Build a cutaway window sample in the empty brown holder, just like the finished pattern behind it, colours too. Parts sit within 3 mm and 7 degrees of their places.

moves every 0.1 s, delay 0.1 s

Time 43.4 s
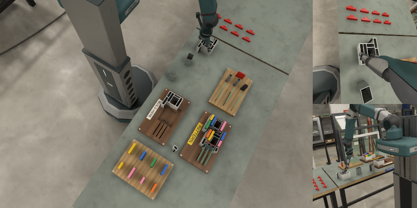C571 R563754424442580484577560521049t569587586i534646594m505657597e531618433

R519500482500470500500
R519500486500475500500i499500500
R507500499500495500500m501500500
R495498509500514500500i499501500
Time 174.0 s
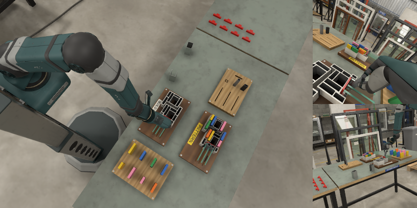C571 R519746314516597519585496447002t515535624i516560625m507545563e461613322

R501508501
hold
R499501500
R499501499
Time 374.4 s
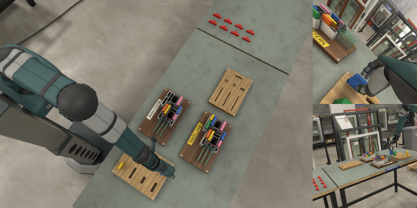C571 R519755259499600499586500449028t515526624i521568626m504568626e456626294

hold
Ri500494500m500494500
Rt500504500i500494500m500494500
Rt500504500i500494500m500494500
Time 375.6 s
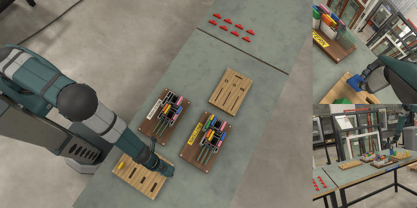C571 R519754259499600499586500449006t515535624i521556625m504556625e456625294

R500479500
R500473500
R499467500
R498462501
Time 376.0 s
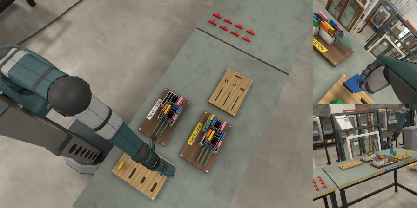C571 R519745259499600499586500449006t515535624i521556625m504556625e454619295

R487465506498499498500
R474473511496499496500
R463484515494499494500
R458494517493499493500
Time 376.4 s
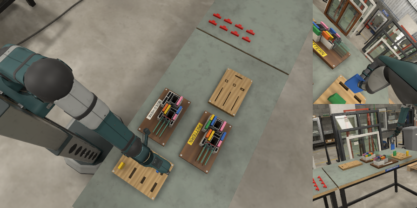C571 R511731262504600494586494450006t515535624i521556625m504556625e447605299

R456499518493500493500
R455500519493500493500
R455500519493500493500
R455500518493500494500
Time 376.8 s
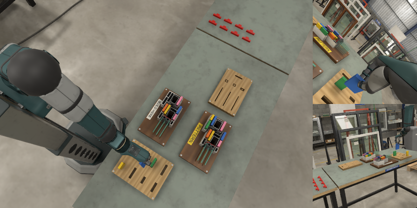C571 R492730270515597483585478452006t515535624i521556625m504556625e442599301

R456500518492500494500
R459501517492501494500
R474501510495501496500
R491501503
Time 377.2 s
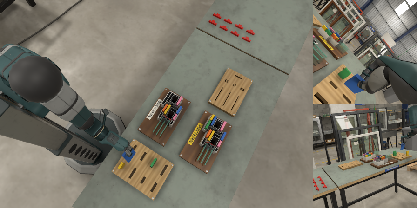C571 R475729277524593472582466454006t515535624i521556626m504556625e442601298

R499502500500500500500
hold
R500500500
hold
B502500500
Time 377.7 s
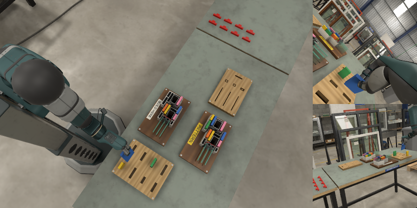C571 R474729277524593472582465454006t515535624i521556626m504556625e443602297

B509500500
B520500500
B531500500
B540500499
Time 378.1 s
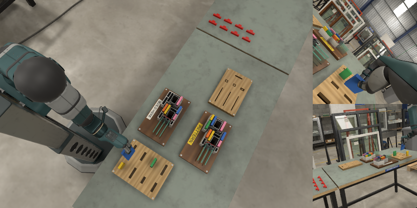C571 R476729280524593472582465454006t515535624i521556626m504556625e445602301

B547500499
B554500499
B560500499
B564500499
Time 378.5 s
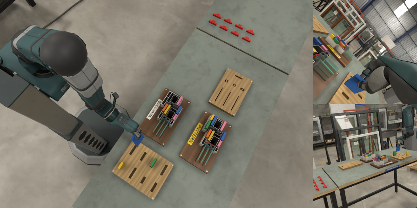C571 R487729298524593472582465454006t515535624i521556626m504556625e455602318

B566500499
B567500499
B566500499
B563500500
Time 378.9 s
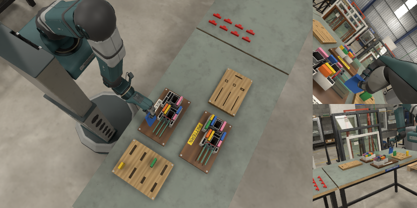C571 R504729325524593472582465454006t515535624i521556626m504556625e474602348

B558500500
B552500499
B544500499
B535500500
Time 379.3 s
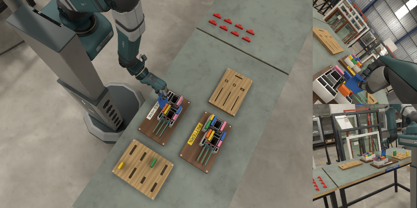C571 R515729344524593472582465454006t515535624i521556626m504556625e484602364

B526500500
B516500500
hold
hold
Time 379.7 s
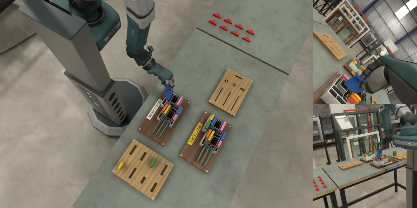C571 R522729355524593471582465454006t515535624i521556626m504556625e490602374

B500500500
R502502505500499498500
R504506511499498497500
R502511507
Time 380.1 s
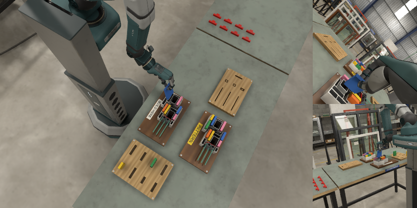C571 R522730355525593472581464454006t515535624i521556626m504556625e491603374

R500515502500500499500
R500519501
R500520501
R500513501500500500500
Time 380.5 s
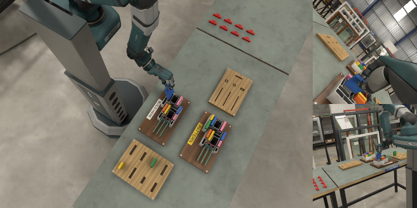C571 R522736357527592472581462455006t515535624i521556626m504556625e496611372

R500504500
hold
hold
R500504500
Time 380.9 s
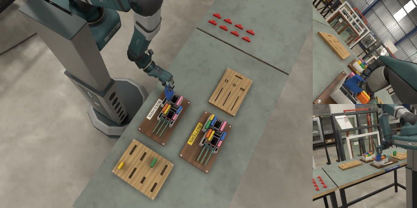C571 R522739357528592471581462455006t515535624i521556626m504556625e498615371

R500507499499499501500
R500506499
R500503500
R499502502
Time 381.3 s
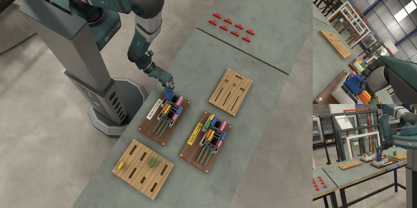C571 R522741357527592471582462456006t515535624i521556626m504556625e499617370

R499501503501500500500
R499500503
R499500502501500500500
R503500499504501505500
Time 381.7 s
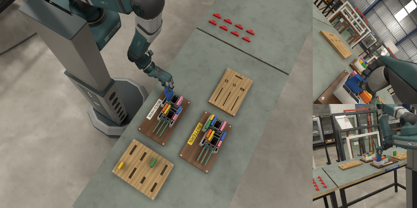C571 R522742358527592472582463456006t515535624i521556626m504556625e499618371

R507500495508501510500
R510500492510501512500
R511500491510501513500
R512501490510501513500
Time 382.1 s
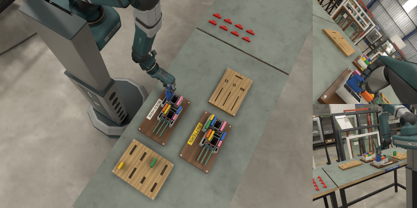C571 R524743356516597481585477452006t515535624i521556626m504556625e496610373

R511501491510501513500
R507500495506501508500
hold
R500500500
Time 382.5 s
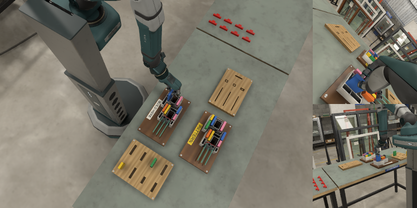C571 R528743353499600493586497449006t515535624i521556626m504556625e492604375

hold
hold
hold
R499503499
R499506498
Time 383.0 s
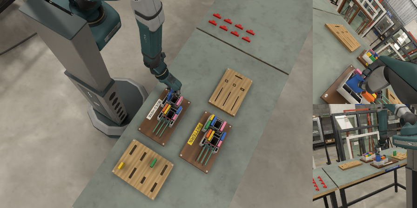C571 R528743353499600493586498449006t515535624i521556626m504556625e492604375

R499508497
R499510498499500501500
R499513499
R500514499500500500500
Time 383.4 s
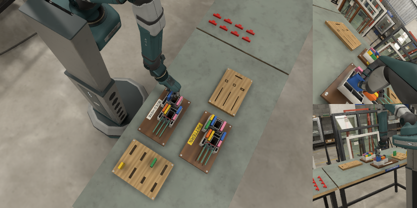C571 R527748352498600493586498449006t515535624i521556625m504556625e494608372

R500513500
R499511500
R499506500
Rt500512496i500491497
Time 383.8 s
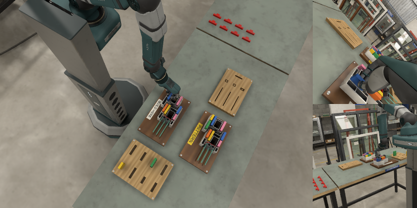C571 R527753352498600493586498449006t515535624i521556626m504556626e496612371

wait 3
Rt500509497i499493497m500497498
Rt500503499i500498499m500499499
Rt500499500i500501500m500501500
Rt500497500i500503500m500503500
Rt500495500i500505500m500505500
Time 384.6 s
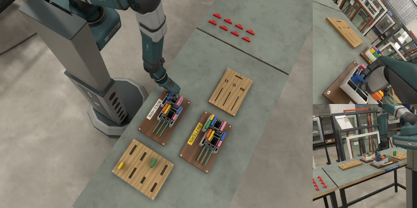C571 R527753352498600493586498449009t515534624i522557626m504558626e496613371

Rt500496500
Rt500499500i500503500m500504500
Ri500502500
R500499500
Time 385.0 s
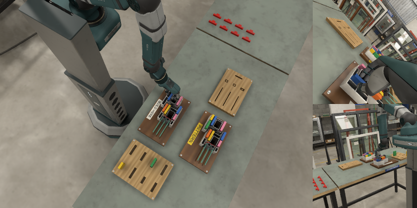C571 R527753352498600493586498449017t515530624i522562626m504563625e496613371

R500492500
R502484499i499500500
R510481497
R520483496501500500500
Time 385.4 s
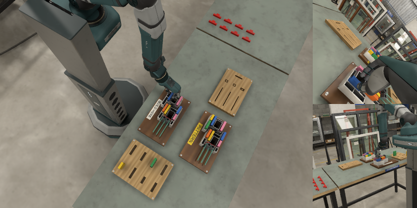C571 R528748352498600493586498449017t515531624i521563626m504563625e495609372

R534491493503500500500
R545499489504501499500
R550502488504501499500
R547502490503501499500
